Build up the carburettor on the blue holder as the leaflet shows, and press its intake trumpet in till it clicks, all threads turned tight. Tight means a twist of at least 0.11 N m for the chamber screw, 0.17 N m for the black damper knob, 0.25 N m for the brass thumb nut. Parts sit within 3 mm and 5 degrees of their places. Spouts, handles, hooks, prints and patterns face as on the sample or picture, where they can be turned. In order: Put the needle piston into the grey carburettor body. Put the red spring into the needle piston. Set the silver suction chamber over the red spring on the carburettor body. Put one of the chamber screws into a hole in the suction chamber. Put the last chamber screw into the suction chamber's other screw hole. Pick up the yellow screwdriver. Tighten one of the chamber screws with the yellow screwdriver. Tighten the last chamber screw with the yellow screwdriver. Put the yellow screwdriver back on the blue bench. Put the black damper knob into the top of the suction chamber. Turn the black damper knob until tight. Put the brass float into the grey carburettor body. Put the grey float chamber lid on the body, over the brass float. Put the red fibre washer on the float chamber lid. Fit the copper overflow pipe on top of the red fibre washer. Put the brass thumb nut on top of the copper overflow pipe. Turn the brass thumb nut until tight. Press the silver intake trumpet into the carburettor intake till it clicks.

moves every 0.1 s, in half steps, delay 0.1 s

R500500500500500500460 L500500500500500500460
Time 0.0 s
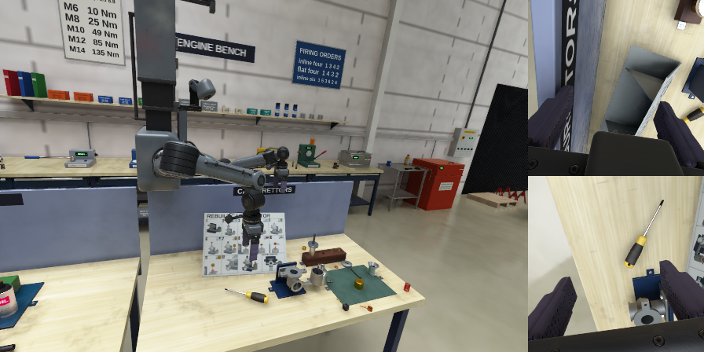C515 R495635465500600500467500595094e442537424 L531611593500600500533500405094e447587604

R501500498500500500460 L508492503500500496460
R503502495501498498460 L520478506500500488460
R508504491502496497500 L536456511501498479460
R512506489503494495500 L552434519505498470470
R516508486505494496460 L560416536507496464500
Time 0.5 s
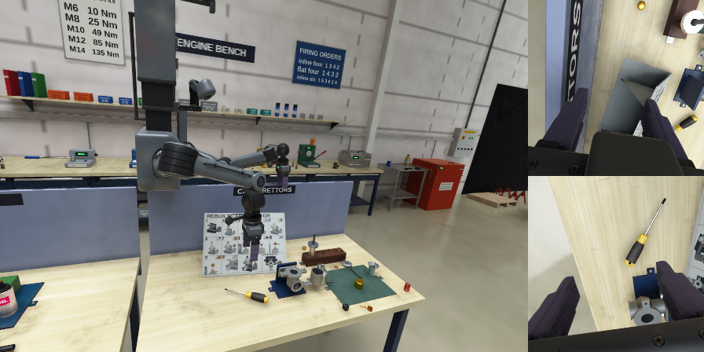C515 R497636464502600502465499594073e440538423 L539602596515599502533497406051e448583605

R518508483506492494460 L559406552507494464500
R520510480505490492472 L552404567507492464500
R523512475506490490500 L542404575507490467500
R527514472509488489500 L531406582508490472500
R532514468509486489500 L523408586509488475500
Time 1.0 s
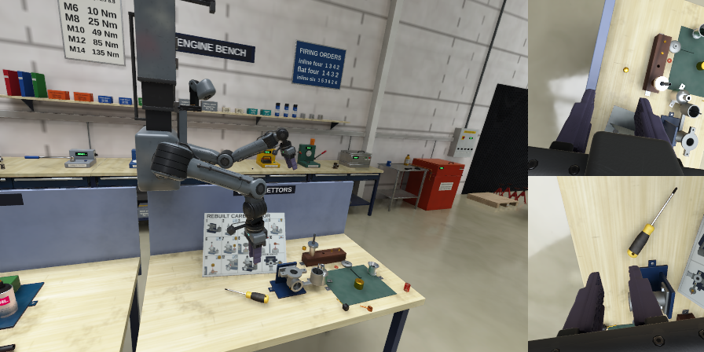C515 R503639457509599509456496590030e436538421 L552576614545589510538491408047e450574614

R533514467509486487500 L513412591508488477500
R532516466507486485500 L505414596509486479500
R533516464507484485500 L497418598509486482500
R534514465507484485500 L491420599508486484500
R531512467507486485500 L484424599505484484500
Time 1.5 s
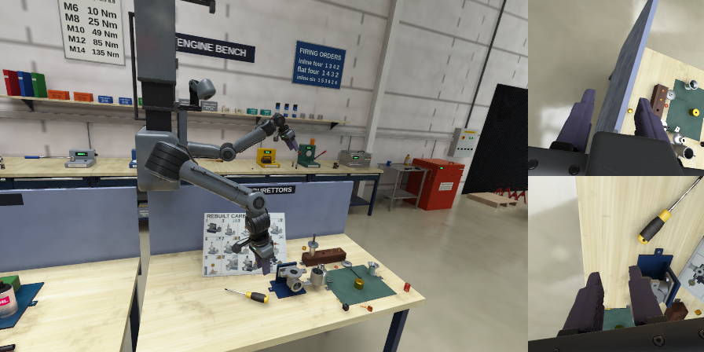C515 R512643448520596518443496582030e434539420 L553552641559578523548490413047e450565627

R528514471506488487500 L478426600506484487500
R525512473505490489500 L473428601506484487500
R521510478505492489500 L468430601506484487500
R518508483504492491500 L464438593505486489500
R514506485504494493500 L463446583505486492500
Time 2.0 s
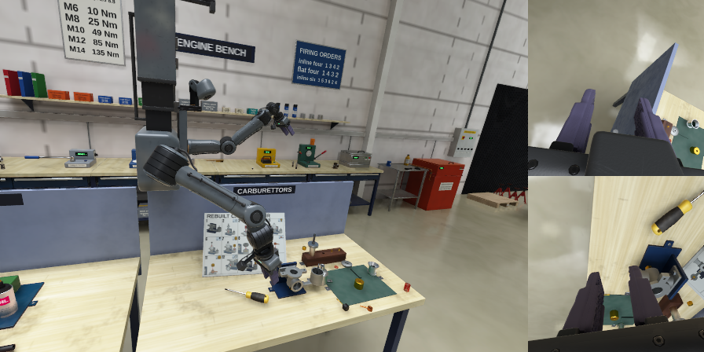C515 R519646441528593525434499576030e434541419 L546533668563569536559487420047e447558639

R510506488503496495500 L469458566503488495500
R508504491 L477470547500492496500
R506502494499498497500 L486482529502494497500
hold
L500498500500500500500
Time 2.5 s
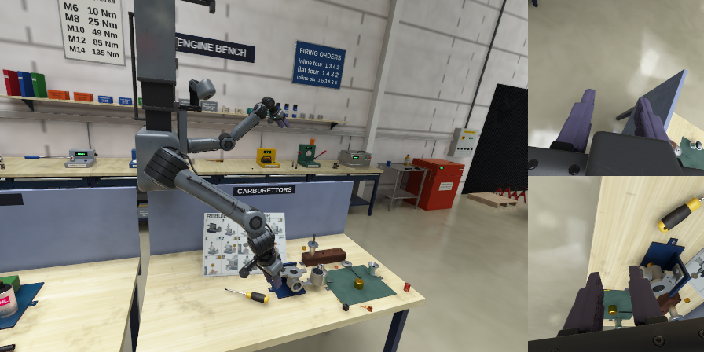C515 R521647439530591527432500574030e434543419 L540525680563566542564486425047e444555645

hold
hold
B499499502
B498495507
B495490515
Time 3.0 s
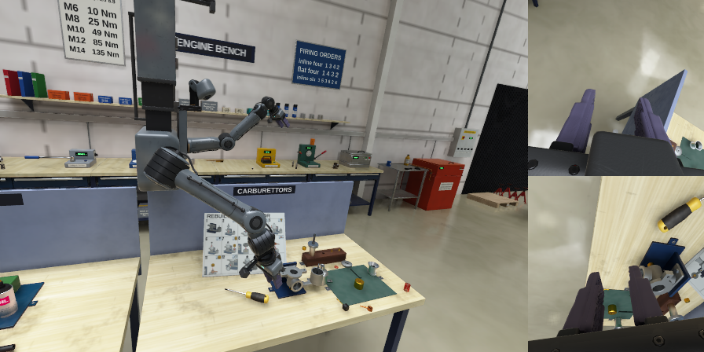C515 R521647439530591528432500573030e435543419 L539525681563566542565486425047e443555644

B492485522
L498502499 B490480529
B489475536
B487470543
B485466549
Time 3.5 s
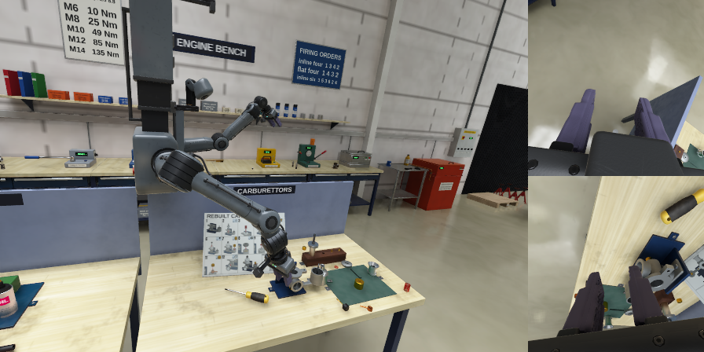C515 R533647445526591531423500564030e450543414 L521525686557566549573486434047e431555639

B483462554
B481458559
B480455564
B479452569
B479450573
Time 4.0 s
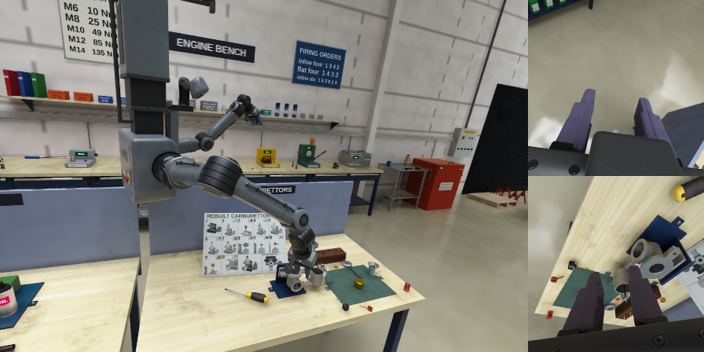C515 R553647458518591536410500545030e480543409 L485525690544566561587486453047e408555623

B478447576
B477445578
B476444580
B476443581
B476442582
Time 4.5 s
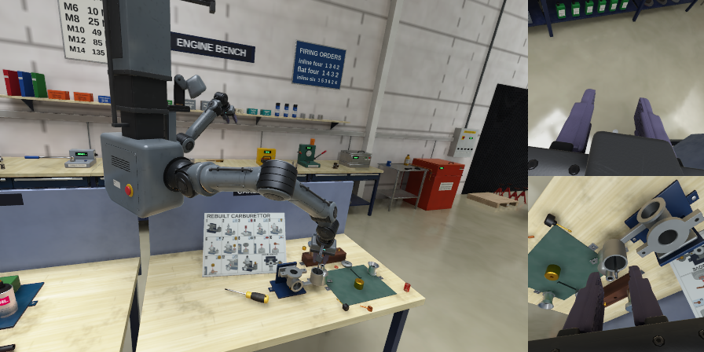C515 R574647483507591540401500516030e519543413 L438525683523566572597486481047e386555596

B477442582
B477443581
B477444579
B477446578
B478448575
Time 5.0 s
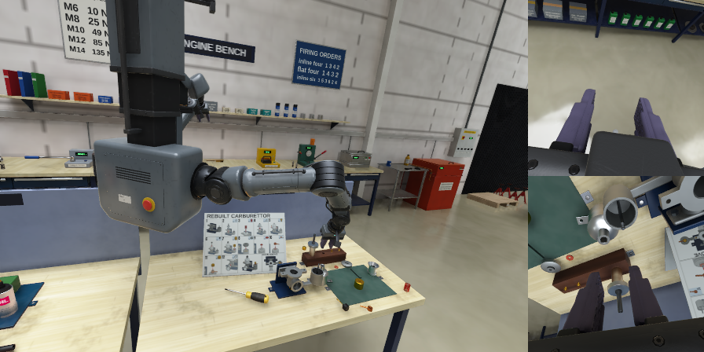C515 R587647516493591540402500482030e555543430 L392526659498566575598486515047e372555563

B478450572
B479453567
B481456563
B483459558
B484463553
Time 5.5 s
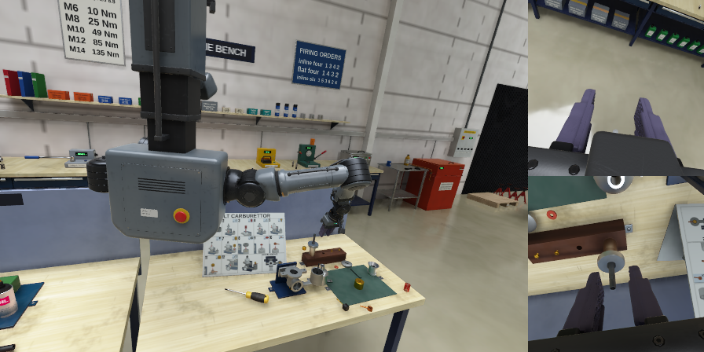C515 R589647539484591537408500460030e580543451 L367525636481566573592486536047e369555534

B485468547
B487472541
B489477534
B491481527
B493487520
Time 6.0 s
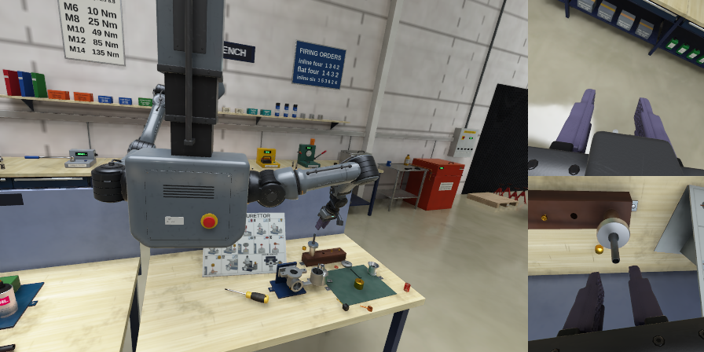C515 R588647555479591535415500447030e592543467 L354525617471566569586486550047e371555517

B495494513
B498499506
hold
hold
hold
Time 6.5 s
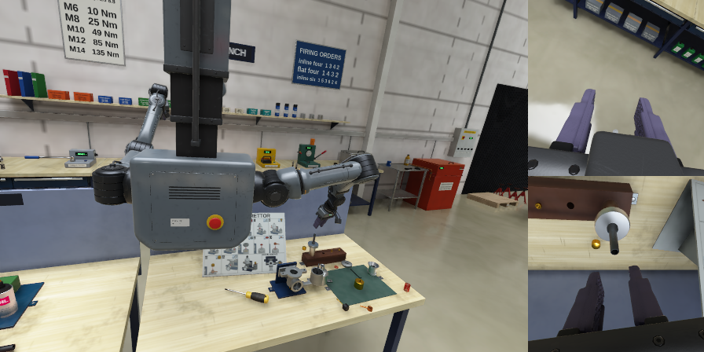C515 R586647557478591534417500445030e592543469 L351525614469566569584486552047e371555514

hold
hold
R493512507
R487526513
R488536511
R494534506
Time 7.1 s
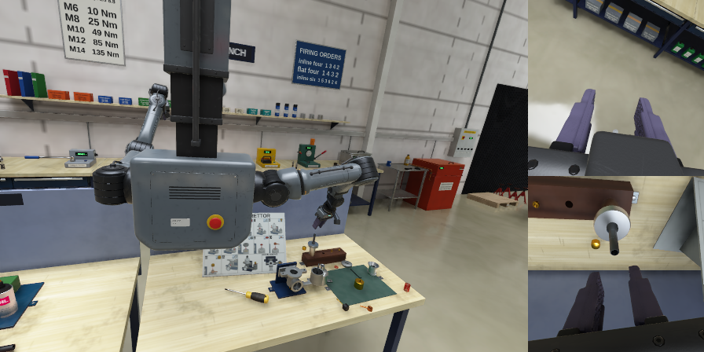C515 R584652559478591534417500445030e593548471 L351525614469566569584486552047e371555514

R499520502
R500506500
hold
hold
R500520500
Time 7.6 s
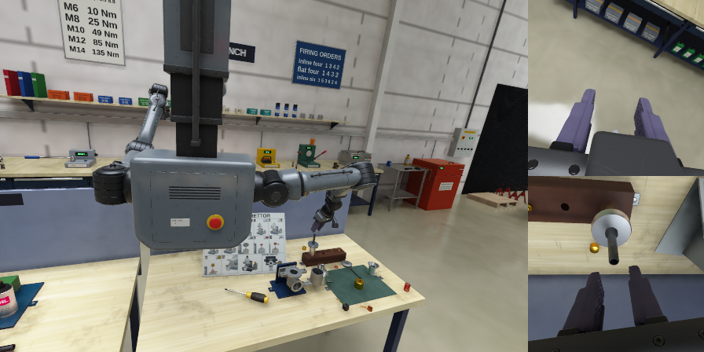C515 R584654559478591534417500445030e593550471 L351525614469566569584486552047e371555514

R499542502
R499552502500498500500
R500546500500498500470
R500530500
R500512500
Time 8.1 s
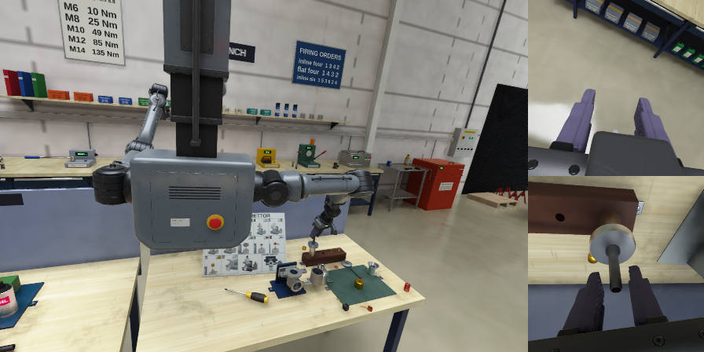C515 R584665560477591534417500444026e594559473 L351525614469566569584486552047e371555514

R502502501
hold
hold
hold
R500488500
R500474500
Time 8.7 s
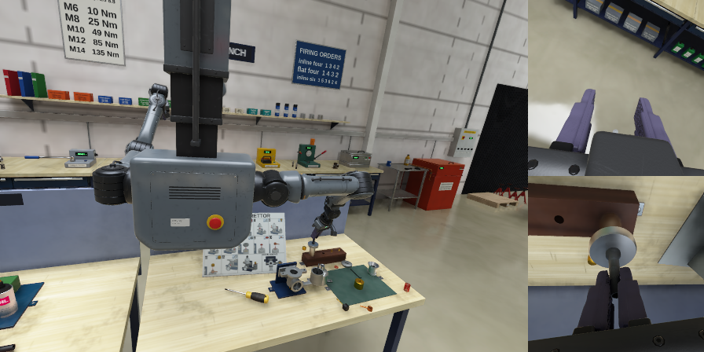C515 R584666560477591534417500444012e594559473 L351525614469566569584486552047e371555514

R502460501
R501452498500498500500
R491440487498490499500
R483432470496476495500
R469438442495452490500
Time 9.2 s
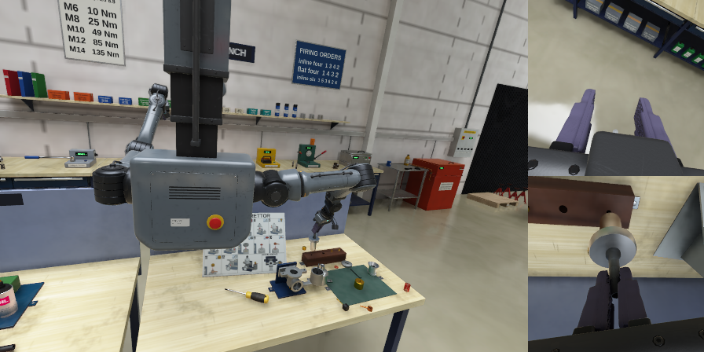C515 R582651556476592530423501437012e593546471 L351525614469566569584486552047e371555514

R454448416493432486500
R447460402493422486500
R445468400492418490500
R446470399492418495500e466426497
R448470400491418499500e462428499
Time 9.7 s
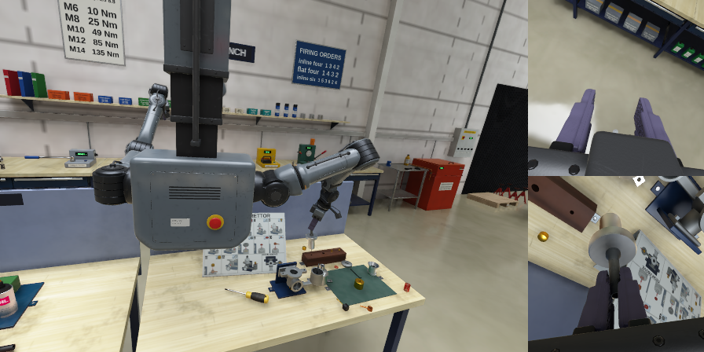C515 R568640531474596506484501401012e586524467 L351525614469566569584486552047e371555514

R448470400493418503500e461434498
R447470402493418507500
R447472402492418512500
R447480404493422515500
R458506418493436515500
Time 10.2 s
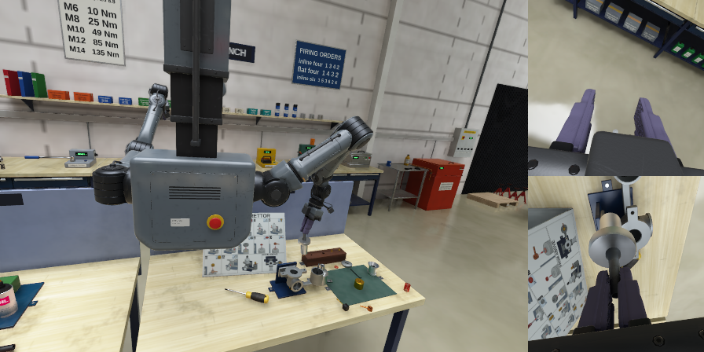C515 R554633506473594481551497414012e575508467 L351525614469566569584486552047e371555514

R468532439494452513500
R481540466497472508500
R494536487500488504500
R499522497
hold
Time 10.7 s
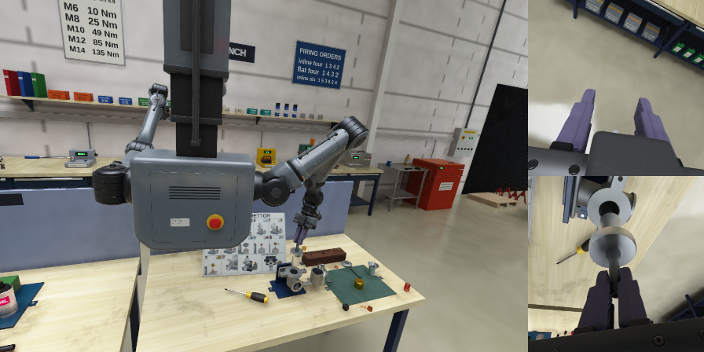C515 R548641495473591469576501435012e578514474 L351525614469566568584486552047e371555514

hold
hold
hold
R500510500498500499500
R500524500
R499530502
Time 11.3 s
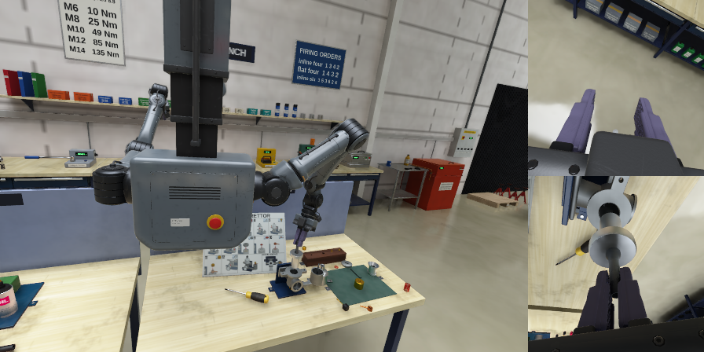C515 R548644495473591469576500435012e579516476 L351525614469566569584486552047e371555514

R500528500499500502500
R500522500
R502518501
R499522502e505518515
R500530500
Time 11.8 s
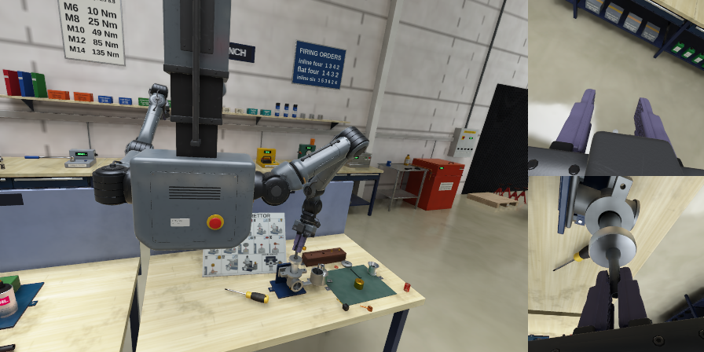C515 R548650495473591468576500435012e582522479 L351525614469566569584486552047e371555514

R500540500
R500546500
R500542500
R500532500
R500520500
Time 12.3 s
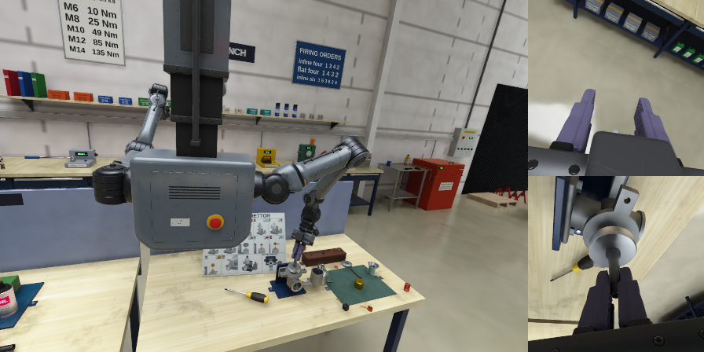C515 R548661495473591468576500435012e586534482 L351525614469566568584486552047e371555514

R500510500
R502502501
hold
hold
R500502500500500500512
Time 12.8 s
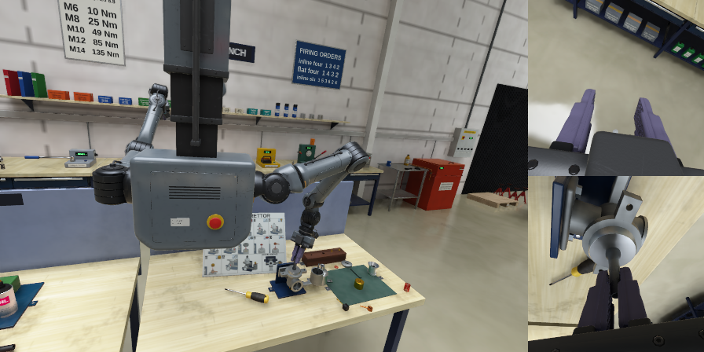C515 R548663495472591468576500435012e586535482 L351525614469566569584486552047e371555514

hold
hold
hold
hold
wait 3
R500488500
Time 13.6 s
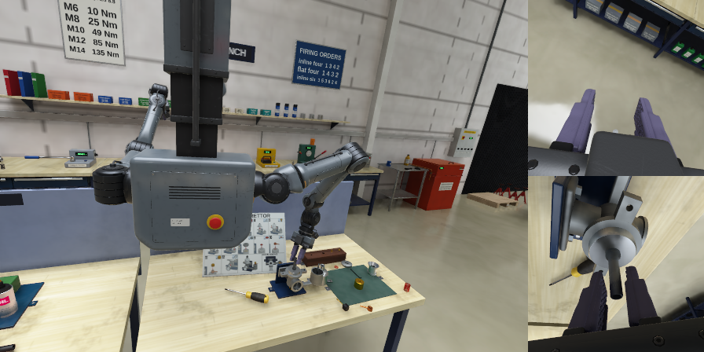C515 R548664495472591468576500435024e586535482 L351525614469566569584486552047e371555514

R500474500
R500464500
R504460500499500497519
R525456502502502494500
R552456507505504489500
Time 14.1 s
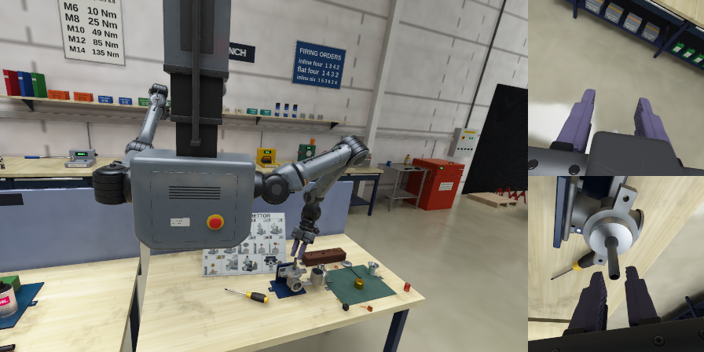C515 R551654495475592469575499434024e583525480 L351525614469566569584486552047e371555514

R588468514507506478500e472444484
R616480515510508470500e474454488
R630486517513508468500e483466486
R634488517513510468500e489476488
R634488517513510468500
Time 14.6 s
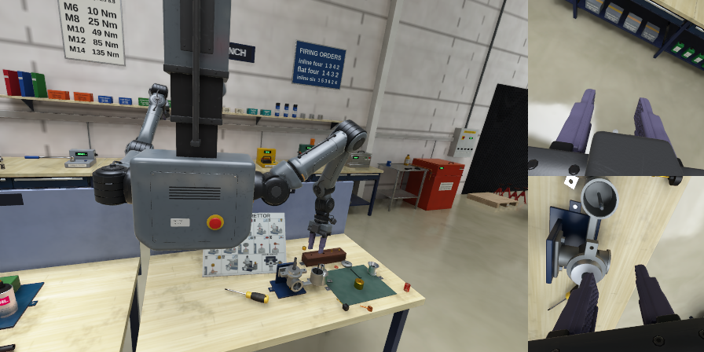C515 R582648499497598479568487428043e577513476 L351525614469566569584486552047e371555514

R633488519516510468500
R631488518516510468500
R633486519518510469500
R633486519518508469500
R633486519519508470500e511514498
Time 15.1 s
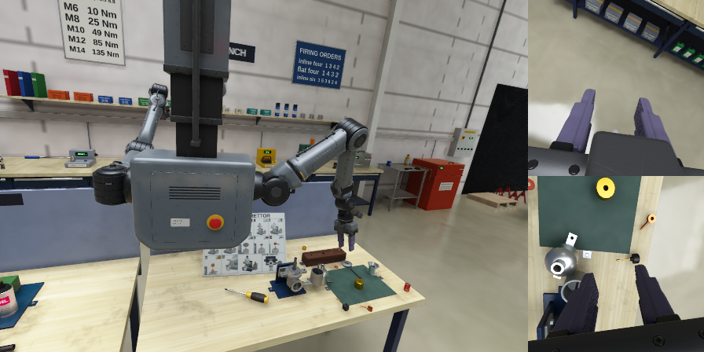C515 R615644503522597492557480420043e578514473 L351525614469566569584486552047e371555514

R630486520521510471500
R630486520521510471500
R631486518521508471500
R630486520523508472500
R630484520523508472500
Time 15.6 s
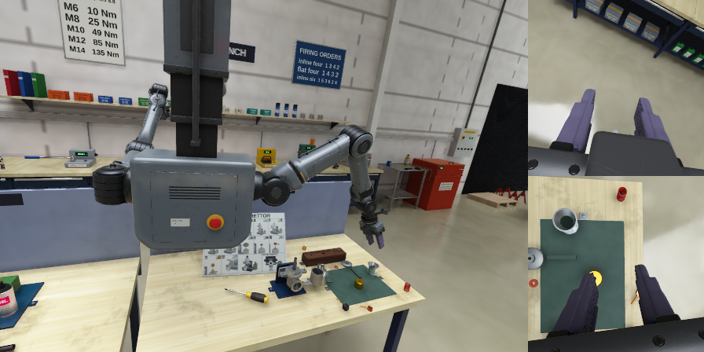C515 R652640508548588507544482412043e584522471 L351525614469566569584486552047e371555514

R630484520524508470500
R630484520526506471500
R627484520526506474500
R620486518525504476500
R603488517523504479500
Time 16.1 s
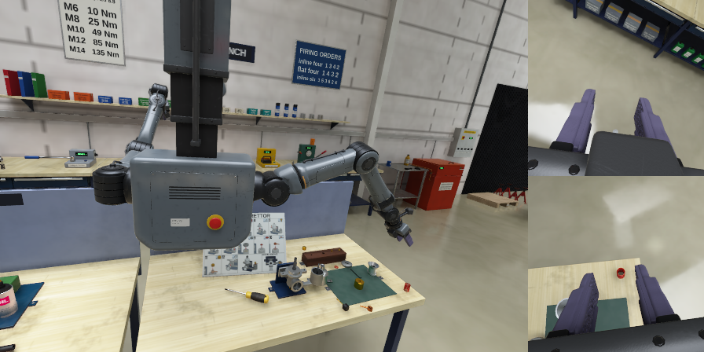C515 R688635513569569520535493406043e591539470 L351525614469566569584486552047e371555514

R576492511517502485500
R550494508511502490500
R523498505506502494500
hold
hold
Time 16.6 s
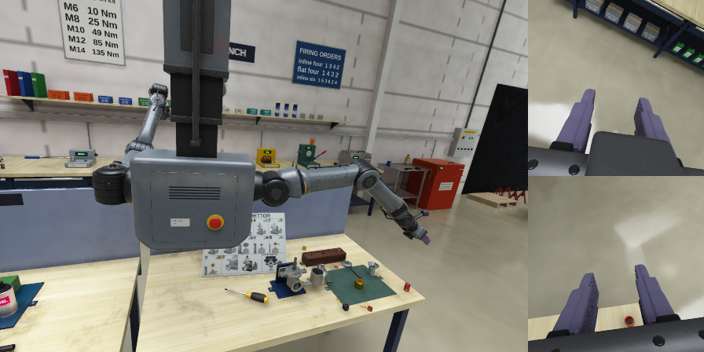C515 R703633514577559526532500405043e593549470 L351525614469566569584486552047e371555514

hold
R500502500
R500504500 L500502500
R500512500e501510503 L500510500e498510499
R500522500e498522503 L500522500e500522500
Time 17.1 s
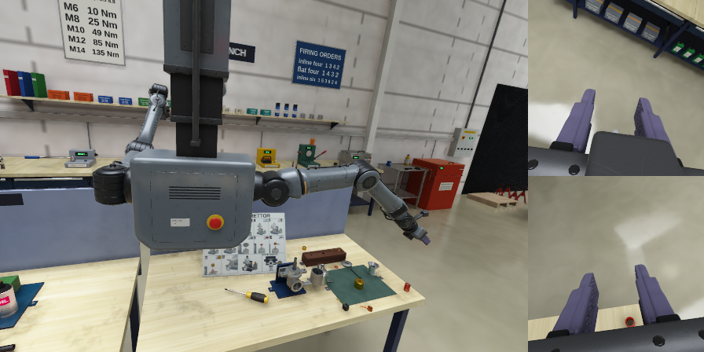C515 R703634514577559526532500405043e593550470 L351526614469566569584486552047e371556514

R500534500e499534502 L500534500e502534501
R500542500e500540500 L500542500e500542500
R500546500e502544501 L500546500e497548501
R500544500e500542500 L498544499e498544499
R500538500e500538500 L500540500e500538500
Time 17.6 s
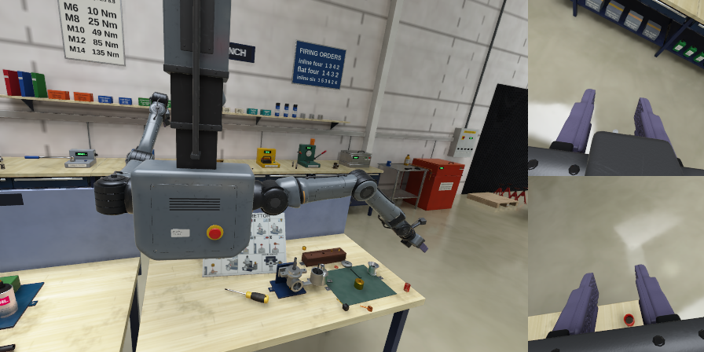C515 R703646514577559526532500405043e594561470 L351538614469566568584486552047e370567514

R502532501e500534500 L500534500e500534500
R500528500e500530500 L500530500e500530500
R500538500e500538500 L500536500e500536500
R500540500e500540500 L500540500e500540500
R500536500e500536500 L500538500e500538500
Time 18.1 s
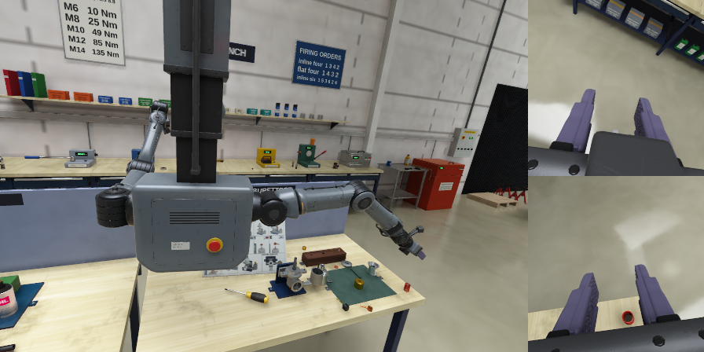C515 R703657514577559526532500405043e594571470 L351549614469566569584486552047e370578514

R500532500e500534500 L500534500e500534500
R500538500e500538500 L500538500e500536500
R500540500e500540500 L500540500e500540500
R500540500e500540500 L500540500e500538500
R500538500e500538500 L500538500e500538500
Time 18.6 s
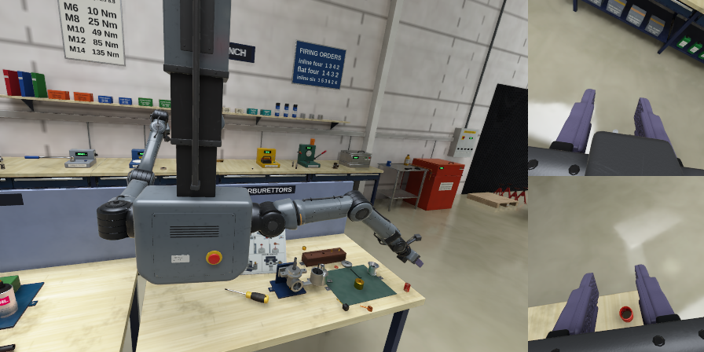C515 R703666514577559526532500405043e594582470 L351559614469566568584486552047e370588514

R500536500e500536500 L500534500e500534500
R500534500e500536500 L500534500e500534500
R500540500e500540500 L500540500e500540500
R500540500e500540500 L500542500e500540500
R500532500e500534500 L500534500e503532499
